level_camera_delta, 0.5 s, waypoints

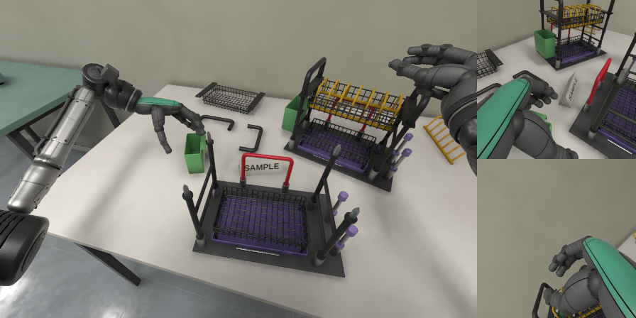R 293 125 369, -48 6 88, 86 -17 48, 25, tips 15 27 124, 23 67 125, 6 67 125, -10 40 66, -22 39 59. L -138 328 401, 44 78 -44, -74 4 -67, 85, tips 15 3 124, 21 -97 125, 4 -96 125, -12 -98 122, -28 -98 106. Base. Head 0 34. Camera 487, 0 71 71, 100 0 0

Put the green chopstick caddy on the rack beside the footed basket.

R500500500500500500499t500500500i500499500m500500500r500500500l500500500 L500517546556539506501t500500500i500500500m500500500r500500500l500500500 B500500500 E500500
